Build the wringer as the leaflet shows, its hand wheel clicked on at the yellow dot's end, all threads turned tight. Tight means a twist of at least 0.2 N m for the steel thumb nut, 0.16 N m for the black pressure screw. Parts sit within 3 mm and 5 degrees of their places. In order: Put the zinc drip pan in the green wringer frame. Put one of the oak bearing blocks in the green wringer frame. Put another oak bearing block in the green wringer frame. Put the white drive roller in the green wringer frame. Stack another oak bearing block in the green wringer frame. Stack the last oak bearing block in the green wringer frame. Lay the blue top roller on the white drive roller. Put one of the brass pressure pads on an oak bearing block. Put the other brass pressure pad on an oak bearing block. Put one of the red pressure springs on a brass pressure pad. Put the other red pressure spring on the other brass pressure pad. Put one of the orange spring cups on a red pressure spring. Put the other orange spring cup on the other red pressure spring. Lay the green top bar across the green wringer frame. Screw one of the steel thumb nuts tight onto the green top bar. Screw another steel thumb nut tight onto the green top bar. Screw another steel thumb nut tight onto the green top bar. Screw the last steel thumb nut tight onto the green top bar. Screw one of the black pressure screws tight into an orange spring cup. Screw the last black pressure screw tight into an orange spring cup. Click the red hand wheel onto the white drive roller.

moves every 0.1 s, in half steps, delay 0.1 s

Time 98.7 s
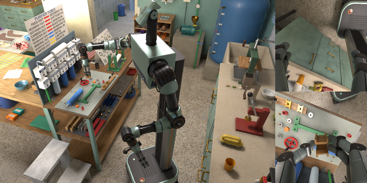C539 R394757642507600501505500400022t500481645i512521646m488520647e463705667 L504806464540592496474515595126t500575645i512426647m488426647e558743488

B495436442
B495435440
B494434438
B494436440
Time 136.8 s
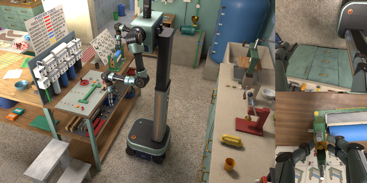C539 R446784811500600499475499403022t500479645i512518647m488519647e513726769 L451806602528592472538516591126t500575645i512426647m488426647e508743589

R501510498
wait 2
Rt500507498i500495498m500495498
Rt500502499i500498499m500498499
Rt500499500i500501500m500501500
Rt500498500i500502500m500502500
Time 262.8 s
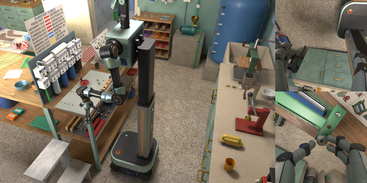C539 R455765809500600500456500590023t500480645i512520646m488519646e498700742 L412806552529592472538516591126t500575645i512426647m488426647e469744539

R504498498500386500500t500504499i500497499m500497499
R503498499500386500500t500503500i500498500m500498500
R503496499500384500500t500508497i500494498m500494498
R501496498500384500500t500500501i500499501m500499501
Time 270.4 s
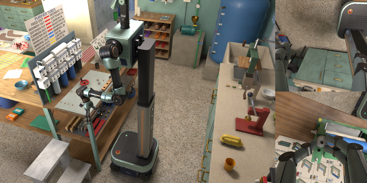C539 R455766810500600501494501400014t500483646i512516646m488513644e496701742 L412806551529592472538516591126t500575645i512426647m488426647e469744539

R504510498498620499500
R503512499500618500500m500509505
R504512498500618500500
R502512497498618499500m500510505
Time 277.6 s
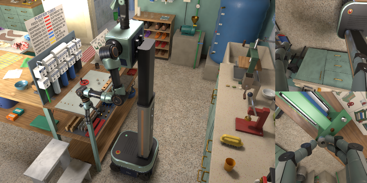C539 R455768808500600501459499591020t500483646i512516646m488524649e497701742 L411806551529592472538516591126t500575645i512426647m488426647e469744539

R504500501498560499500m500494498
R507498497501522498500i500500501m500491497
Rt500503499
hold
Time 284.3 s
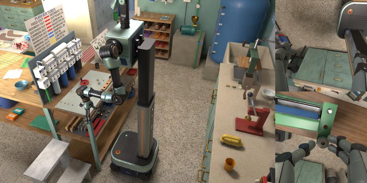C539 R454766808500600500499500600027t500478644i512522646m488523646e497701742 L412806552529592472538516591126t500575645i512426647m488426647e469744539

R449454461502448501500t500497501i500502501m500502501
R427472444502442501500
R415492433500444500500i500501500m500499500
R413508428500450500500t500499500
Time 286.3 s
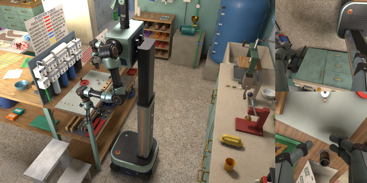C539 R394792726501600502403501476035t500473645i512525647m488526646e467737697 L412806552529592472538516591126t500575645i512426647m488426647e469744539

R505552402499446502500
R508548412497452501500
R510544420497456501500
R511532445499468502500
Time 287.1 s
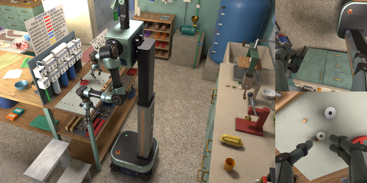C539 R396807700500600500428500431035t500473645i512525647m488526646e471744674 L412806552529592472538516591126t500575645i512426647m488426647e469744539

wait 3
R502498501
R502500504
hold
hold
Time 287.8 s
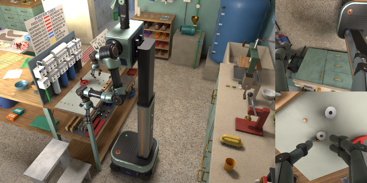C539 R396807700500600500428500431035t500473645i512525647m488526646e471744674 L412806552529592472538516591126t500575645i512426647m488426647e469744539

hold
R503512499
R503528499
R504538498
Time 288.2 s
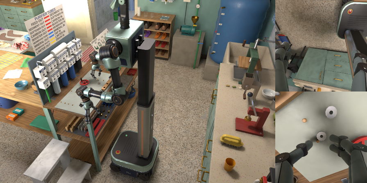C539 R396809700500600500428500431035t500473645i512525647m488526646e471744674 L412806552529592472538516591126t500575645i512426647m488426647e469744539

R503540499
R503532499
R502520501
R500508500
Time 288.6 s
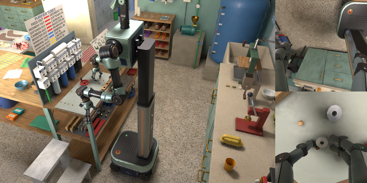C539 R396817700500600500428500431035t500473645i512525647m488526646e470743675 L412806552529592472538516591126t500575645i512426647m488426647e469744539

R501502498
hold
R503498499t500504500i500496500m500496500
Rt500505500i500495500
Ri500495500m500495500
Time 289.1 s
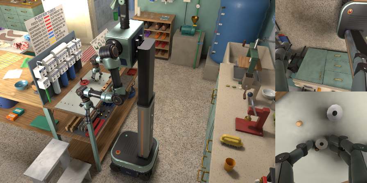C539 R396818700500600500428500431034t500474645i512525647m488525646e470743675 L412806552529592472538516591126t500575645i512426647m488426647e469744539

Rt500505500i500495500m500495500
Rt500505500i500495500m500495500
Rt500505500i500495500m500496500
Rt500502500i500498500m500495500
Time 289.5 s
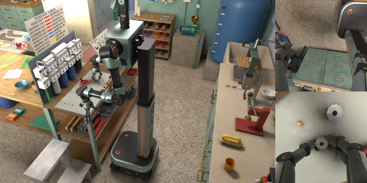C539 R396818700500600500428500431022t500480645i512519647m488519646e470743675 L412806552529592472538516591126t500575645i512426647m488426647e469744539

Rt500499500i500500499m500495500
Rm500495500
Rt500504499i500496499m500499500
Rt500510497i500493498m500497498
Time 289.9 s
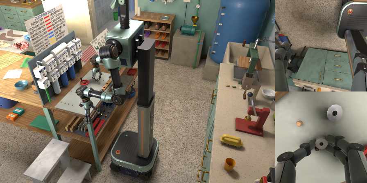C539 R396818700500600500428500431020t500480646i512518646m488515647e470743675 L412806552529592472538516591126t500575645i512426647m488426647e469744539

Rt500509497i500494499m500498498
Rt500507498i500496499
Ri500494499m500496499
Rt500507498i500493498m500495499
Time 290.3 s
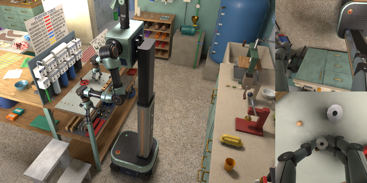C539 R396818700500600500428500431017t500482645i512518647m488516646e470743675 L412806552529592472538516591126t500575645i512426647m488426647e469744539

hold
Rm500495498
R503496499t500508497
R502478501500498500500
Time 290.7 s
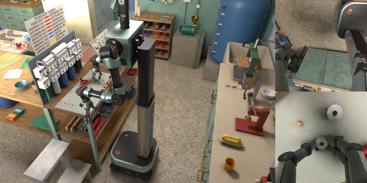C539 R396818700500600500428500431017t500482645i512517647m488516646e470743675 L412806552529592472538516591126t500575645i512426647m488426647e469744539

R499454502500494500500
R491428511500488500500i500492497m500495498
R479410520500482500500
R468404534500480500500t500509497m500494498
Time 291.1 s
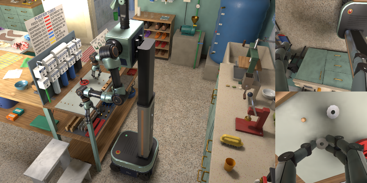C539 R395809701500600500431500427017t500482645i512517647m488516646e470743675 L412806552529592472538516591126t500575645i512426647m488426647e469744539

R460406543500478500500t500510496i500491497m500493498
R453410548498476499500
R448414552499476497500
R446416555500476500500t500510496
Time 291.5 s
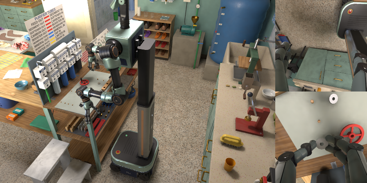C539 R387789709500600500444500417016t500483645i512517646m488515646e461739683 L412806552529592472538516591126t500575645i512426647m488426647e469744539

R447416558500474500500
R450422558500470500500
R450424560502468501500
R452436562502468501500
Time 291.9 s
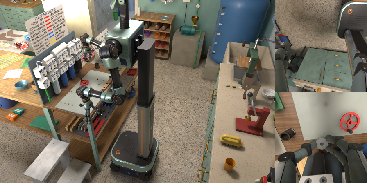C539 R375771722500600500462500407016t500483645i512517646m488515646e447728693 L412806552529592472538516591126t500575645i512426647m488426647e469744539

R457452558500470500500
R466470544500474500500
R481488528502484501500
R494496513502492501500
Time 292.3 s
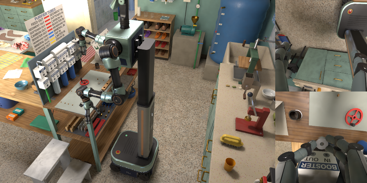C539 R365761734501600500484500401016t500483645i512517646m488515646e436713701 L412806552529592472538516591126t500575645i512426647m488426647e469744539

hold
hold
hold
hold
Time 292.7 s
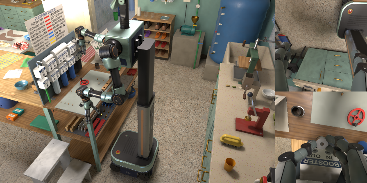C539 R364761736500600500487500401016t500483645i512517646m488515646e435712702 L412806552529592472538516591126t500575645i512426647m488426647e469743539

hold
hold
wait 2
B500497498
B498488493
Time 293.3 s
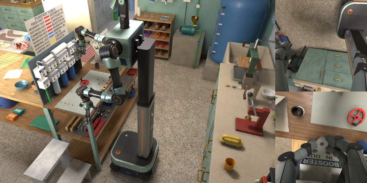C539 R364761736500600500487500401016t500483645i512517646m488515646e435712702 L412806552529592472538516591126t500575645i512426647m488426647e469744539

B495475485
B493463477
B490452469
B488444464
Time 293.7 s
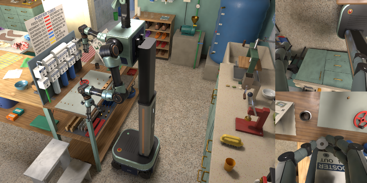C539 R373761748501600501483501401016t500483645i512517646m488515646e444712713 L413806562528592472541515590126t500575645i512426647m488426647e471744549

B487439462
R504496498499500502500 B488439462
B488440462
B488444464
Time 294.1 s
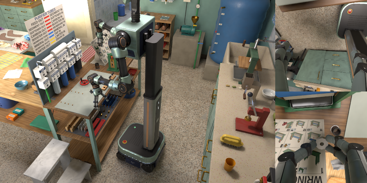C539 R405761784500600500472500404016t500483645i512517646m488515646e470712739 L424805595524592468551516584126t500575645i512426647m488426647e479743573

Rt500509497i500490497 B490451468
B492462475
B494472482
B497485490
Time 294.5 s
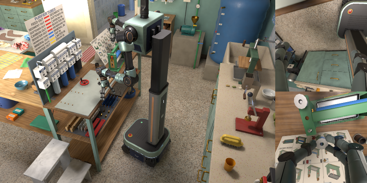C539 R434761811499600500463499407016t500482645i512517646m488515646e495712759 L435805620521592466559516579126t500575645i512426647m488426647e487744593

hold
hold
hold
hold
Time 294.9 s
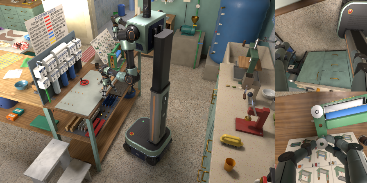C539 R439761814500600500461500408016t500482645i512516646m488515646e499712762 L436806624520592466560516578126t500575645i512426647m488426647e488743596

hold
hold
hold
hold
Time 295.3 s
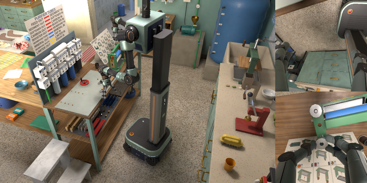C539 R439761814500600500461500408016t500482645i512516646m488515646e499712762 L437805624520592466560516578126t500575645i512426647m488426647e488743596

hold
hold
hold
hold
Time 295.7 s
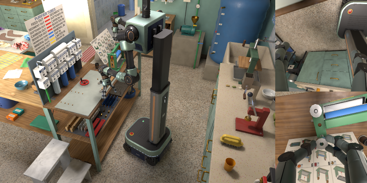C539 R439761814500600500461500408016t500482645i512516646m488515646e499712762 L436806624520592466560516578126t500575645i512426647m488426647e488744597

hold
hold
hold
R499512497
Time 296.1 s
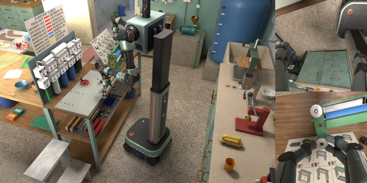C539 R439761814500600500461500408016t500482645i512516646m488515646e499712762 L436806624520592466560516578126t500575645i512426647m488426647e488744597

R499524497
R499524497
R501518498
R501514498
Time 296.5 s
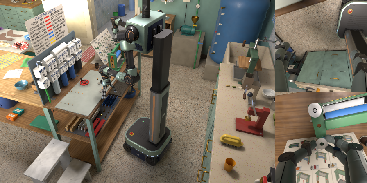C539 R438765814500600500461500408016t500482645i512516646m488515646e499712762 L436806624520592466560516578126t500575645i512426647m488426647e488744597

R504510498
R504504498
hold
R501498498
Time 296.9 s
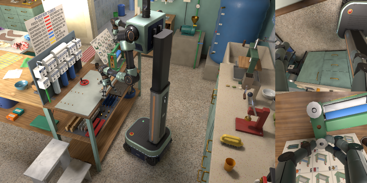C539 R438768814500600500461500408016t500482645i512516646m488515646e499712762 L436806624520592466560516578126t500575645i512426647m488426647e488744597

hold
hold
R501500498500548500500i500490496m500495498
R501502498500596500500
R501500498502614501500
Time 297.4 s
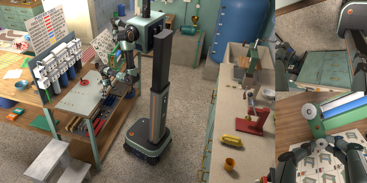C539 R438768814500600500440500420016t500482645i512516646m488515646e499712762 L436806624520592466560516578126t500575645i512426647m488426647e488744597

R501500498502616501500t500508498i500493498m500496499
R502498497499616502500t500503499i500498499m500499499
R504494498499616502500t500501500i500499500m500499500
R502492497499618502500m500499500
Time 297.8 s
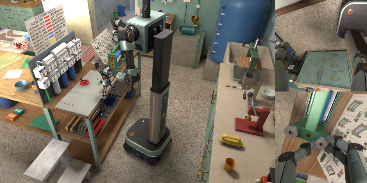C539 R439768814499600500400500494017t500481646i512516646m488515646e499713762 L436806624520592466560516578126t500575645i512426647m488426647e488744597

R502490497500616500500i500499500m500499500
R503490495500616500500
R501492496500618500500
R499496494499616502500t500503499
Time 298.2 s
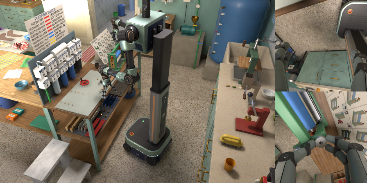C539 R439767814500600501431499573019t500480646i512517647m488516646e500713761 L436806624520592466560516578126t500575645i512426647m488426647e488744597

R499498494499616502500i500497499m500498499
R498498496499616502500t500504498
R497498498500618500500i500496499m500497499
R498498499500618500500t500504498m500496499
